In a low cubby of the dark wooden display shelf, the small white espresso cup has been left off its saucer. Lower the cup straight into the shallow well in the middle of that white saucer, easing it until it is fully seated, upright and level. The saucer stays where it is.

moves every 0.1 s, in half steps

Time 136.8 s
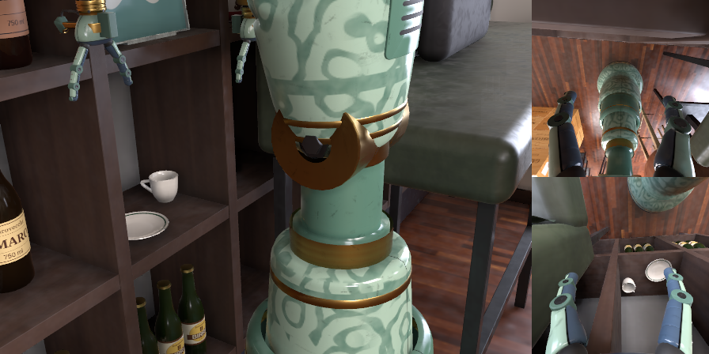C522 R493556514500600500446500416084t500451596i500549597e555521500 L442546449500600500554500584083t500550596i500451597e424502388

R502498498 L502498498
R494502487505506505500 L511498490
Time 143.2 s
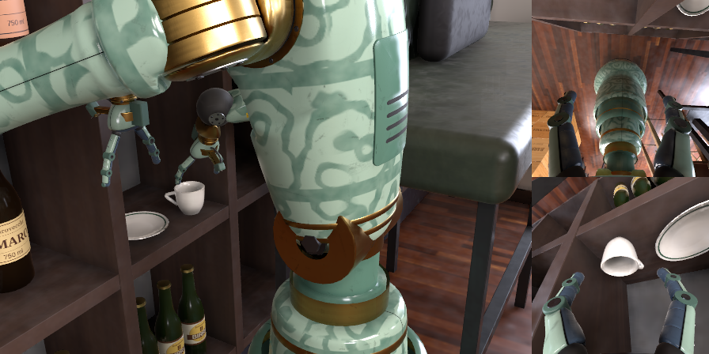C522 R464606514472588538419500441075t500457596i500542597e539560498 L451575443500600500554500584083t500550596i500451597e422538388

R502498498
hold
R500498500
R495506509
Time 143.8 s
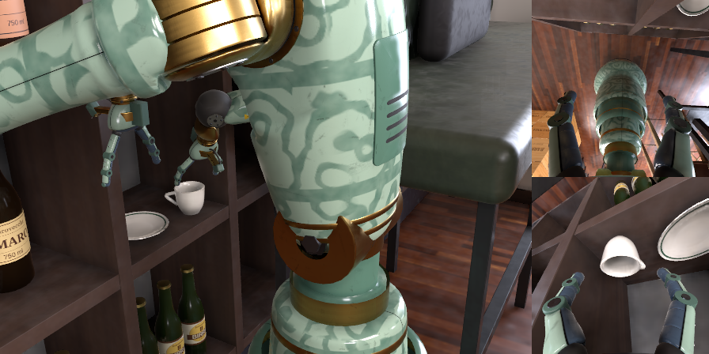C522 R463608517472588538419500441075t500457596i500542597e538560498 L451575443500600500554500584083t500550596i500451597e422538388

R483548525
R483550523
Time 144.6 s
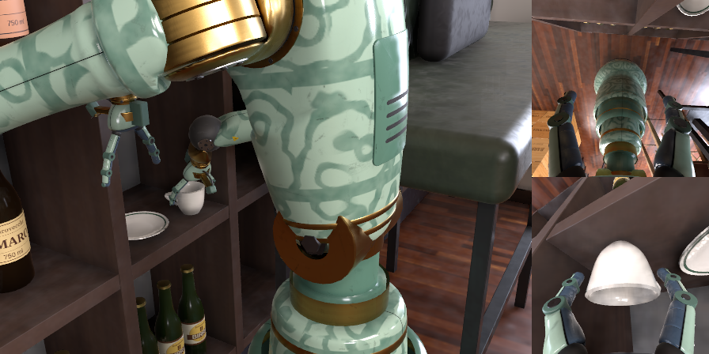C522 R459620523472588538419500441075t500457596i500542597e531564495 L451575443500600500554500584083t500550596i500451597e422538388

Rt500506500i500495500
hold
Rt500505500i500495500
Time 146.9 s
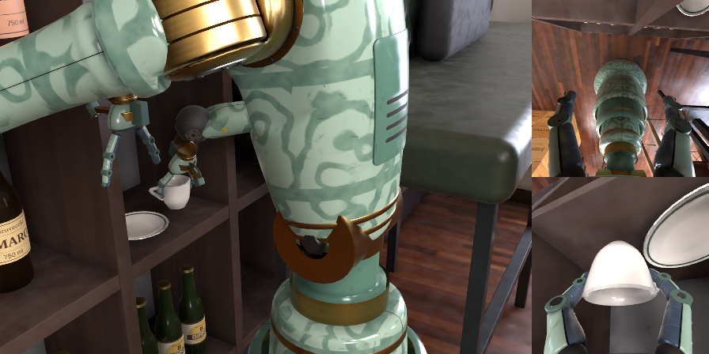C522 R451614515467588534428500431052t500467596i500530597e528563495 L451575443500600500554500584083t500550596i500451597e422538388

R435480440500468500500
R440490444500470500500
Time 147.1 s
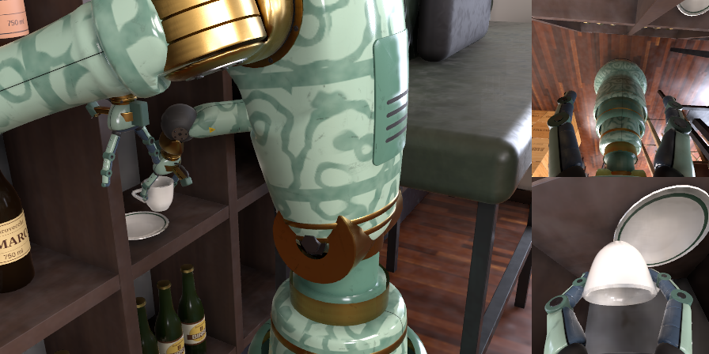C522 R443612509464588530436500423052t500467596i500530597e523564494 L451575443500600500554500584083t500550596i500451597e422538388

R447496449500474500500
R458500461500482500500
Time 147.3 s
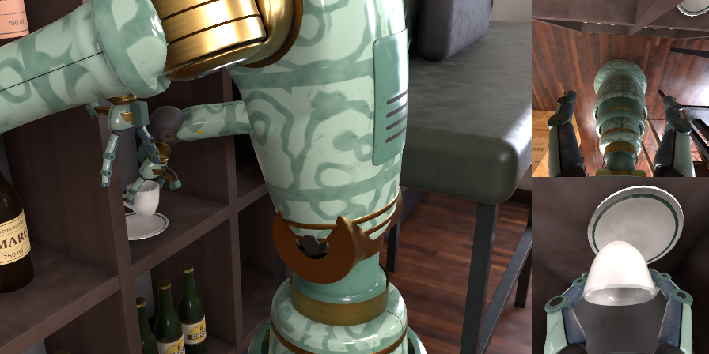C522 R438612504461588527443500418052t500467596i500530597e519565493 L451575443500600500554500584083t500550596i500451597e422538388

R472506472500490500500
R486510486
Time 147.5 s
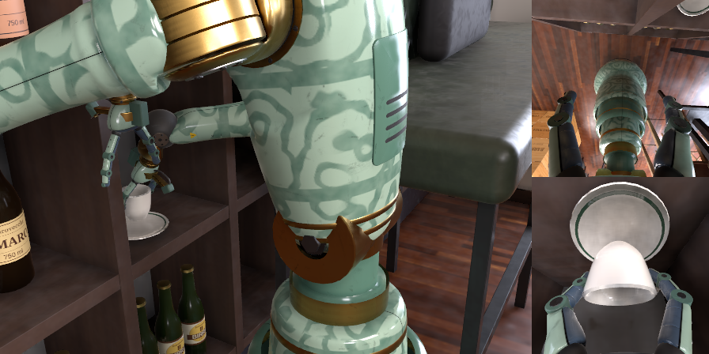C522 R435613502461588526446500416052t500467596i500530597e516565491 L451575443500600500554500584083t500550596i500451597e422538388

R497510494500498500500
hold
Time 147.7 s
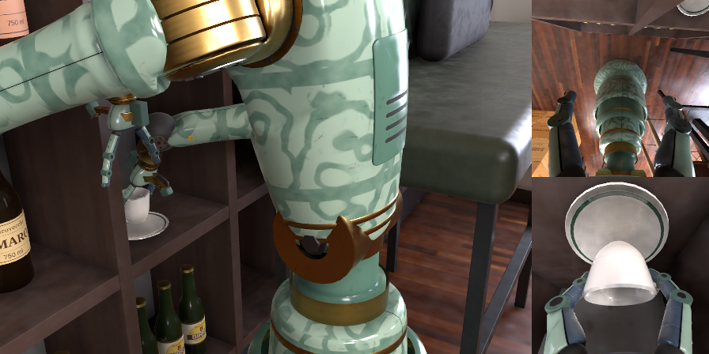C522 R435614502461588525446500416052t500467596i500530597e515566491 L451575443500600500554500584083t500550596i500451597e422538388

hold
hold
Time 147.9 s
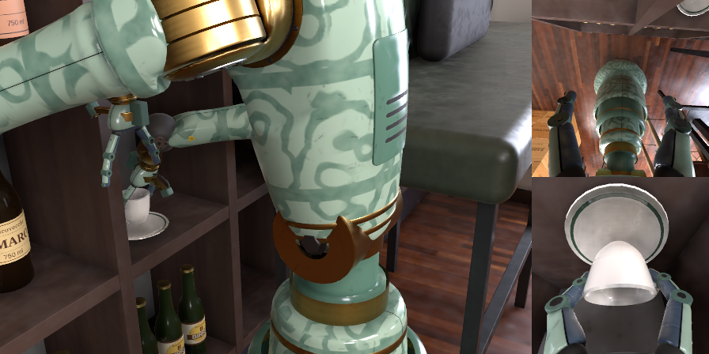C522 R435614501460588525446500416052t500467596i500530597e515566490 L451575443500600500554500584083t500550596i500451597e422538388

R502508500
R502516500
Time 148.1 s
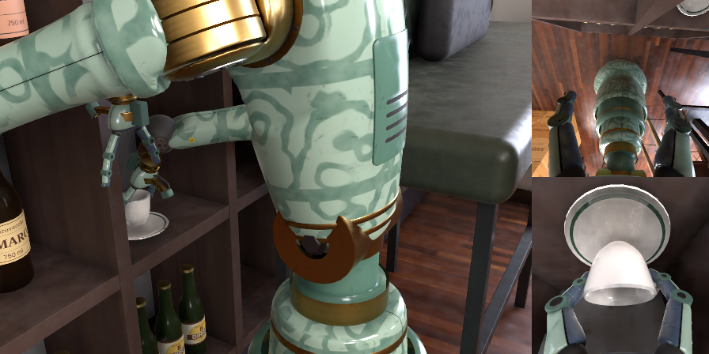C522 R435616502461588525446500416052t500467596i500530597e515566490 L451575443500600500554500584083t500550596i500451597e422538388

R502516498
R502512498
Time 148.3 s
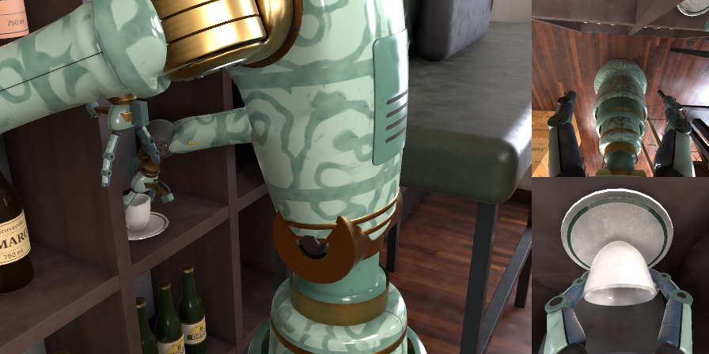C522 R435618502460588525446500416052t500467596i500530597e514566490 L451575443500600500554500584083t500550596i500451597e422538388

R502510498
R502506500
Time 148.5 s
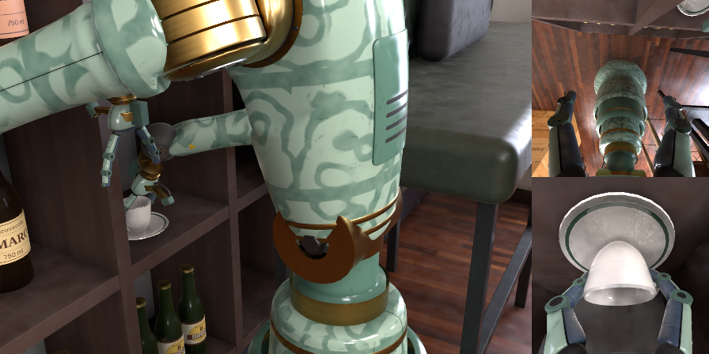C522 R435619501461588525446500416052t500467596i500530597e514567489 L451575443500600500554500584083t500550596i500451597e422538388

R502504500
hold
hold
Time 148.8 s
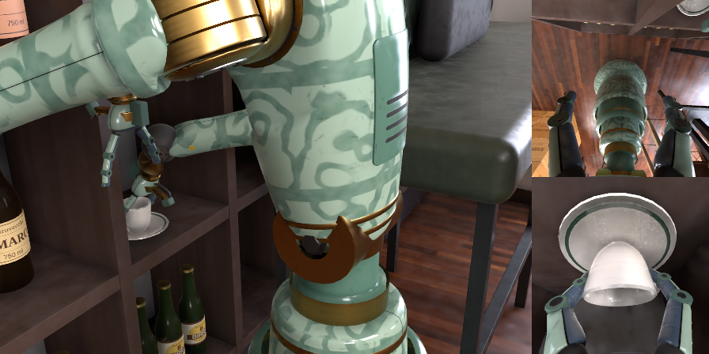C522 R435619502460588525446500416053t500467596i500530597e514567489 L451575443500600500554500584083t500550596i500451597e422538388

R502502498t500517498i500475495
Rt500506500i500491500
Rt500499500i500501500
Rt500497500i500503500
